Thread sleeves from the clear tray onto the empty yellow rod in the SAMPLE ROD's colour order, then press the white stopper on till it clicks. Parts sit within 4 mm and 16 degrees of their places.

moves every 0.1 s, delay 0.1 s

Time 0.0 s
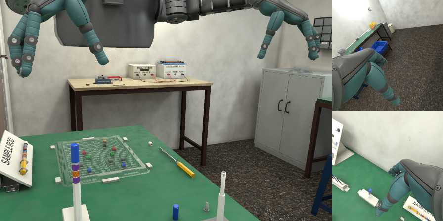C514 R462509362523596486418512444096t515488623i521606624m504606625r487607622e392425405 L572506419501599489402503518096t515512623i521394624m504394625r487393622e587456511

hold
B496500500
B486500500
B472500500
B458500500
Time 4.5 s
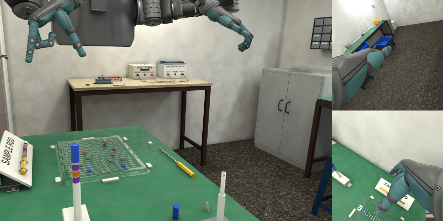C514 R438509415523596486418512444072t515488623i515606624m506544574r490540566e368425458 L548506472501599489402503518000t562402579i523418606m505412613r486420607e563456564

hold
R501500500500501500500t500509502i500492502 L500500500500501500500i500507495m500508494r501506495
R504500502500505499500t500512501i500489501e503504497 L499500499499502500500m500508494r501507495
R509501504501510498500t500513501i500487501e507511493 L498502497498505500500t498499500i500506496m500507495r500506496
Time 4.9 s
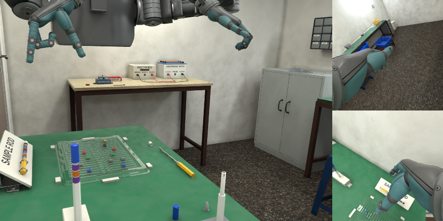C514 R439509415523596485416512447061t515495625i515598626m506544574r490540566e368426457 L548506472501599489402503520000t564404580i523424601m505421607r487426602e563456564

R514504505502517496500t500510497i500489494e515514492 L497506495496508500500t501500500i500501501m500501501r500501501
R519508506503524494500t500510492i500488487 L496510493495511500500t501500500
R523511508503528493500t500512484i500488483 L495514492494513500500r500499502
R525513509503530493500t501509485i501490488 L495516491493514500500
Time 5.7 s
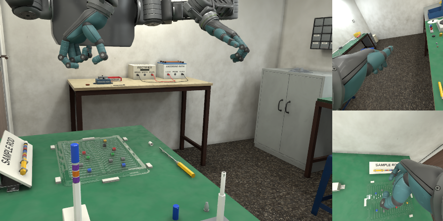C514 R456518421525594476407530521017t517524607i517567608m506544574r490540566e388439453 L544517464495596474415509552000t565404580i523425602m505422608r487427603e565463572

R526517508504531491500i501496500e516526495 L495519491493515500500
R525518508505531491500t500504500i500498500e513527495 L495519491493515500500
R525519508505531492500t500499498i501494498m500500499r500500499 L495519490493515500500
R525518508505530491500t500497499i500499500m500499500 L495520490493514501500
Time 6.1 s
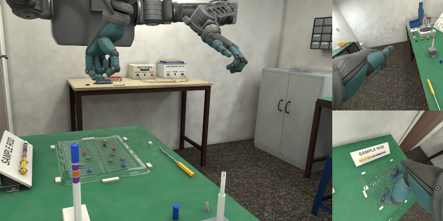C514 R467525425524593472429536561009t517530606i518563607m506544574r490540566e395449452 L542524460489593466428516568000t565404580i523425602m505422608r487427603e565467576

R525518508505530491500t500502498i500496498m500500499 L495521491493514501500
R525519507506531491500t501513495i502489494m500500498r500500498 L495521491493515500500
R525520507506531492500t500502500i499500500m500500501r500500501 L495521490493515500500
R525520508506530492500t500498502i499505503r500500501 L495521490493515500500e500505497
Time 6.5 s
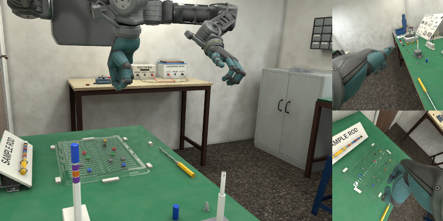C514 R477533428521593470467536587000t518536603i519555604m506543573r490540565e399457452 L540533456481590461444523580000t565404580i523425602m505422608r487427603e565470576

R525520508506530491500 L495521490493514500500
R524521507507531491500 L495521490493514500500
R524522507507531492500 L495523490493514500500
R524523507507531492500 L495523489493515500500
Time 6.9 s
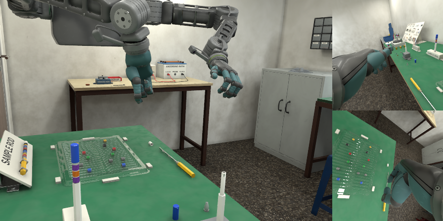C514 R487542431517594471512528595007t518531606i518562608m506543575r490540566e400465451 L537542451473586457462531587000t565404580i523425602m505422608r487427603e565474574

R525524507507531492500 L495523489493515500500
R524525507507531493500 L495523489493515500500
R524526508507530493500 L495524490494514500500
R524528508506530493500 L495525490494514500500
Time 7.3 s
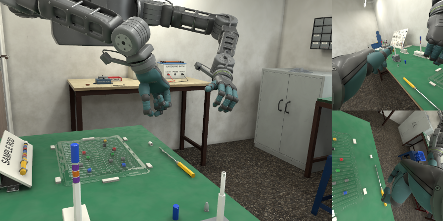C514 R497552434513596474554515583007t518531606i518563608m506543575r490540566e401472452 L535552447464582457481539590000t565404580i523425602m505422608r487427603e563485570

R524532507506531493500 L495527490493514500500
R522535507506530494500 L496529490493514501500
R519538506506526494500 L497529491494512501500
R515536505504520495500 L497525493496509500500
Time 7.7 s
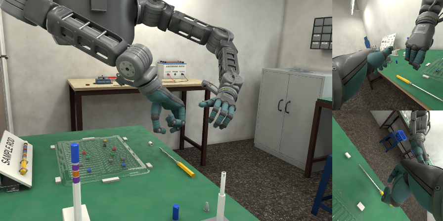C514 R506566437510597479584503554007t518531606i518563608m506543575r490540566e405479454 L533563443455578457499547588000t565404580i523425602m505422608r487427603e557500565

R509529503502511497500 L498518496497505500500
R504518501501505499500 L499510498
hold
hold
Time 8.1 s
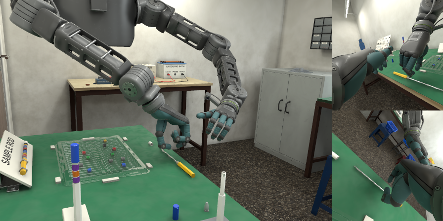C514 R509575438510598481590500544007t518531606i518563608m506543575r490540566e408485457 L532569442453577458503549587000t565404580i523425602m505422608r487427603e555504562

R500500500
hold
L500500500
hold
R500506502
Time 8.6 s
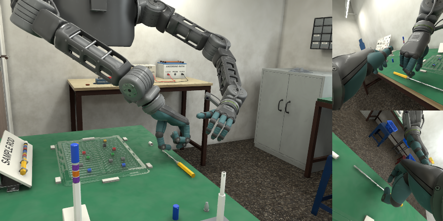C514 R509575438510598480590500544007t518531606i518563608m506543575r490540566e408485457 L532569442453577457502549587000t565404580i523425602m505422608r487427603e555504562

R500513505500501500500
R500519507500502500500
R501519506
R501516503
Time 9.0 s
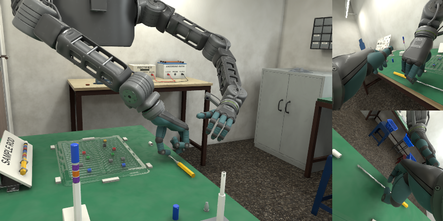C514 R509581441510598480591500542007t518531606i518563608m506543575r490540566e409488459 L532569442453577457502549587000t565404580i523425602m505422608r487427603e555504562

R501510501
R500506500
R499504500
R499504500
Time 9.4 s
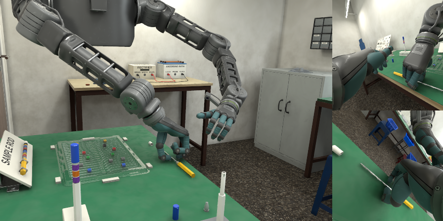C514 R509584441510597480591499542007t518531606i518562607m506543575r490540566e410491460 L532568442453577457502549587000t565404580i523425602m505422608r487427603e555504562

Ri499502501
Ri499502502
hold
Rt500503500i500499502
Rt500505501i500497502
Ri500497501
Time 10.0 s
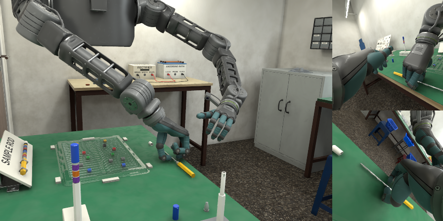C514 R510584441510597480591499542004t517533606i518560607m506543575r490540566e410491460 L532569442453577457502549587000t565404580i523425602m505422608r487427603e555504562

Rt500503500i500496501
Ri500496501
Rt500501500i500496501
Rt500497500i500496501
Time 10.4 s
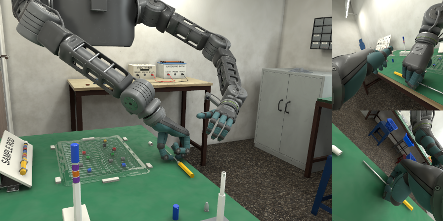C514 R510583441510597480591499542000t517536606i519556607m506543575r490540566e410491460 L533568442453577457502549587000t565404580i523425602m505422608r487427603e555504562

Ri500496501
Rt500497500i500496501
Rt500501500i500500501
Rt500504499i500499499m500500498r500500499
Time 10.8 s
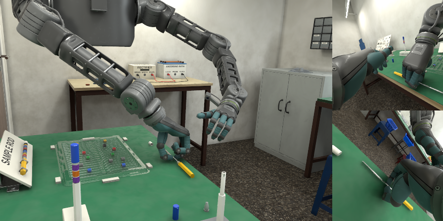C514 R510583441510597480591499542000t517534606i519553607m506543575r490540566e410491460 L533568442453577457502549587000t565404580i523425602m505422608r487427603e555504562

Rt501507497i501496497m500500497r500500497
Rt501507497m500500497
Rm500500497r500500497
Rt500504499m500500497r500500497
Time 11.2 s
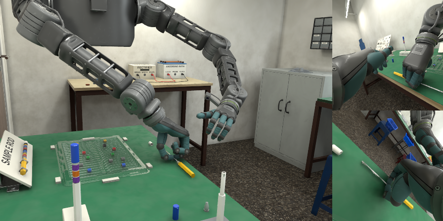C514 R509584441510597480591499542000t518538605i519552606m506543571r490541563e410491460 L532568442453577457502549587000t565404580i523425602m505422608r487427603e555504562

Rm500500497
Rm500500497r500500497
R498498501i501496499m500500497
R497490501500499501500t501504498m500500497r500501497 L499501501
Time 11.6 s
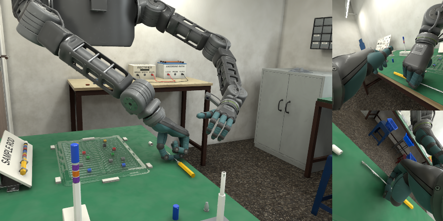C514 R509584441510598480591500542000t517538605i520552606m506543567r490541559e410491460 L532569442453577457502549587000t565404580i523425602m505422608r487427603e555504562

R494478503500493501500i500496499m500500497 L496502503
R489467506500486500500t501502499i500498499r500501498e481483485 L493504505
R483466510500478500500t501501500i500498499m500501499r500501499e476488485 L489506509
R477472513500472501500t500502500i500497499m500501500r500501500 L486509512
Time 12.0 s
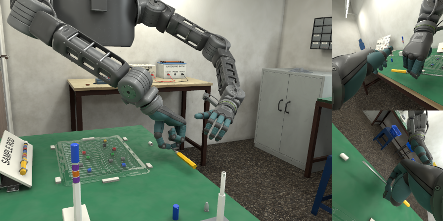C514 R505572443513597482582500558000t518538605i519552607m506544564r490542557e403484455 L530570444453577457502549587000t565404580i523425602m505422608r487427603e555505564

R476479516501469501500t500503499i500496498 L484509514501500500500
R476485517501467501500m500501499 L484509514
R475490516501467501500t501505498i501495497r500500499 L484509513
R475493516501467501500t501506497 L485510513
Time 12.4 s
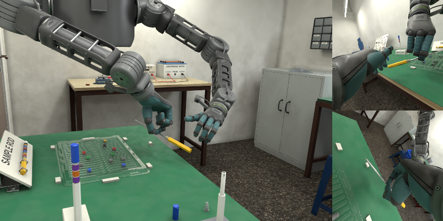C514 R495565449519597489548501588000t517538606i519552607m506545564r490543557e397484452 L523574450453578458502549587000t565404580i523425602m505422608r487427603e554508569

R476496515501470501500r500501499 L486509512
R479498513501473501500i502494496 L487508512
R484499510501479501500m500500499 L490506509
R490500507501485500500 L493504506
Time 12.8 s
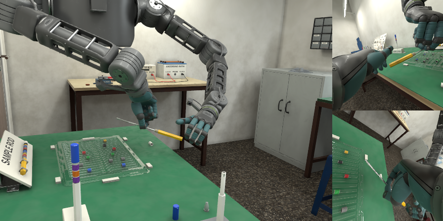C514 R486564455522598497512500599000t518538606i521552607m506545563r490543556e397484452 L517577454453578458503549587000t565404580i523425602m505422608r487427603e553511573

R494501503500492500500t501504498i499495497 L497502502
Rt501502500i498497498
Rm500500502r500499501
Rm500499503r500499502
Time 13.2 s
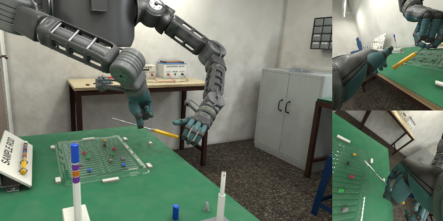C514 R485564456522597499505500600000t518537607i520552608m507545563r490543556e397484452 L517578455453578458503549587000t565404580i523425602m505422608r487427603e553511573

Ri500497498m500499503r500499502 L499500500
Rr500499502 L493505504501499501500
L485511509501497502500
Rt499503498m500500501 L479511510500496503500
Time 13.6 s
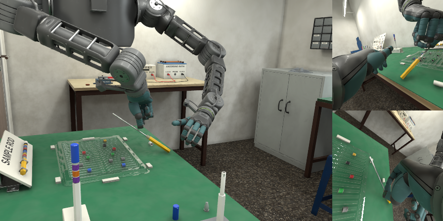C514 R485564456522598499505500600000t518539606i519551607m507544566r490542559e397484452 L514579456453577458500548588000t565404580i523425602m505422608r487427603e551513575

Rt500504498i501497499 L476506507500495505500
Rt500504498m500501500r500501499 L475500502500494505500
Rt500504498i500496499m500501498r500501498 L475497500500494505500
Rt500505497i500496498r500501498 L475494500499495504500
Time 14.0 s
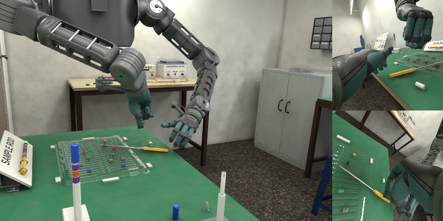C514 R485564456522598499505500600000t518539606i520550607m507545565r490542558e397484452 L504580458451574454490548587000t565404580i523425602m505422608r487427603e545521580

Rt501506497i501495497m500500498 L476493499
Rt500503499i500498499m500501497r500501498 L485495499500499501500
Rt500502499m500499500r500500501
Rt500501499i500499499m500499503r500499502
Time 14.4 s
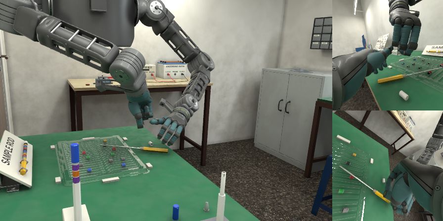C514 R485564456522598499505500600000t517539606i519550607m507545563r490543556e397484452 L497578457450573453487548587000t565404580i523425602m505422608r487427603e542525581

Rm500499504r500498503
Rm500500503r500499502
Ri500499500m500500502r500499502 L503500500
Rt500499500i499504501m500500502r500499503 L510501499
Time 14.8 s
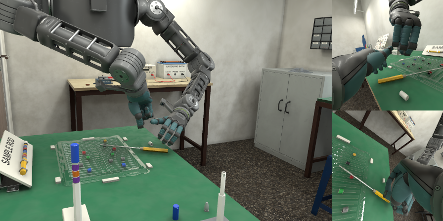C514 R485564456522598499505500600000t517539606i520551607m507544567r490541559e397484452 L497578457450573453487548587000t565404580i523425602m505422608r487427603e542525581

R500502500t500495500i499509501m500501504r500499505 L521501497500502498500
R498507500500500501500t500493500i499510500m500501504r500499506 L534500494500505495500
R496517500501499502500m499501503 L542499493500507493500
R493532500501498503500i499504500m499500502r500500502 L539497493500508493500
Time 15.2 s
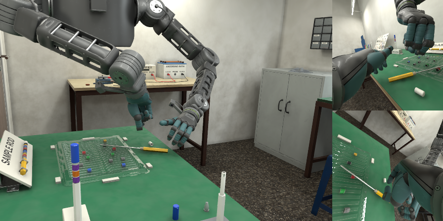C514 R484567456521598499504500600005t517533606i518561607m506545571r490540566e398486453 L510579455452576455495548587000t565404580i523425602m505422608r487427603e549516576

R492540501501498503500m500500502 L526498496500506495500
R493534501 L512499498
R496522501m500499501
R498512500500500501500m500499501
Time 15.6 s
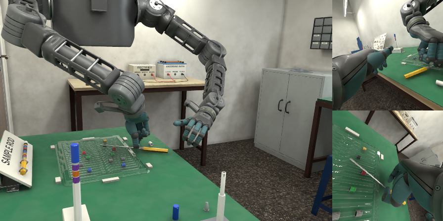C514 R481580456518598501503499600007t517532606i518562608m506545573r490540566e401494456 L517578455453578458502549587000t565404580i523425602m505422608r487427603e553511573

R500506499t500501500
hold
hold
hold
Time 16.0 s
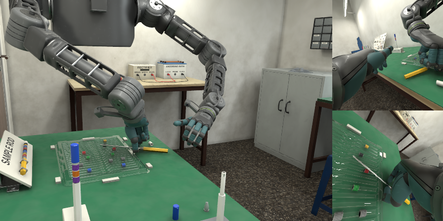C514 R481582456517598501503499600006t517532606i518562608m506544574r490540566e402495457 L517578455453578458502549587000t565404580i523425602m505422608r487427603e553511573

Rt500504500i500496500
hold
Ri500496500
Rt500502500i500496500
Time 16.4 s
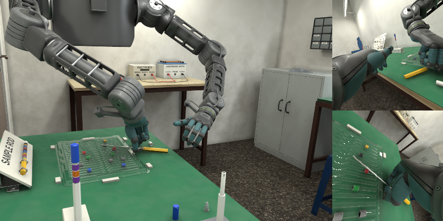C514 R481582456517598501503499600000t517536606i518559608m506544574r490540566e402495457 L517578455453578458502549587000t565404580i523425602m505422608r487427603e553511573

Ri500496500
Rt500499500i500496500
Rt500496500i500496500
Rt500499500i500499500
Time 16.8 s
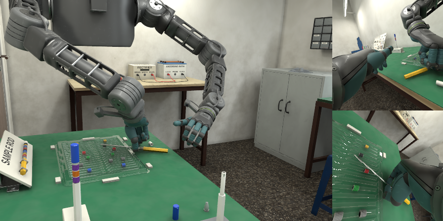C514 R481582456517598501503499600000t517536606i519554608m506544574r490540566e402495457 L517578455453578458502549587000t565404580i523425602m505422608r487427603e553511573

Rt501503499i501498498m500500499r500500498
Rt500504500i500498499m500500501r500500499
Rt500504500
Rt500500499i500499500m500500501r500500501
R501500500t501502498i501497498m500500498r500500499
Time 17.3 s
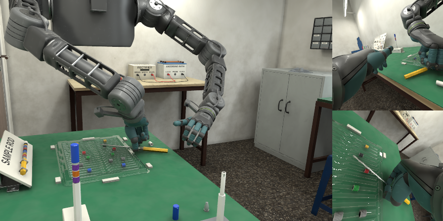C514 R481582456517598501503499600000t517538606i519554608m506543574r490540565e402495457 L517578455453578458502549587000t565404580i523425602m505422608r487427603e553511573

R503500500t501504497i501494496m500500497r500500497
R506500501i501495497m500500497
R508500500t500505498i501495498m500500497r500500497
R509500500500500499500m500500497r500500497
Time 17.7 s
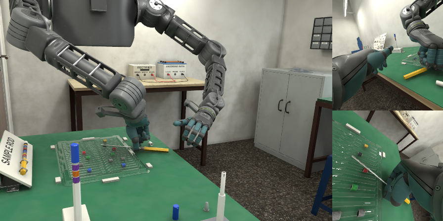C514 R483582456517598501503499600000t518538605i519552607m507544571r490540563e404495458 L517578455453578458502549587000t565404580i523425602m505422608r487427603e553511573

R509500500m500500497
R507500500t501506498i501495497m500500497r500501497
Rm500500497r500501497
hold
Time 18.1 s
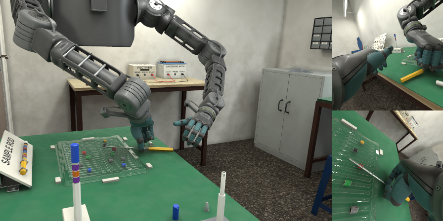C514 R486582456518598501503498600000t517538605i520552607m507544567r490541559e407496460 L517578455453578458502548587000t565404580i523425602m505422608r487427603e553511573

Rm500500497r500501498
hold
Rt500503498i500497498m500500499
Rt500501500i500499500m500500501r500499501
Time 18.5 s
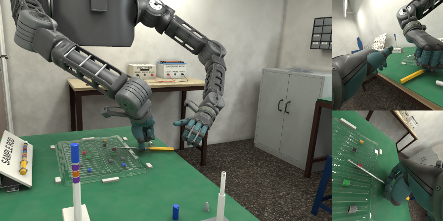C514 R486582456518598501503499600000t517538606i520552607m507544564r490542556e407496460 L517578455453578458502549587000t565404580i523425602m505422608r487427603e553511573

Rt500498500i500502500m500500502
Rt500496500i500504500
Rt500494501i499508500m500500502r500500502
Rt500495500i499507500m500500505r500499505
Rt501499500m500500506r500499506
